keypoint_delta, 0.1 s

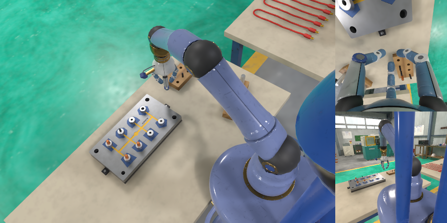R -108 1004 786, -1 100 -1, -10 1 100, 29, tips 0 -23 147, 19 12 147, -20 11 146. Base. Camera 1965, -9 84 54, 99 10 0

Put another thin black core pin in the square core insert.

R528501564500500506501499497t500500500i501500500m500500500
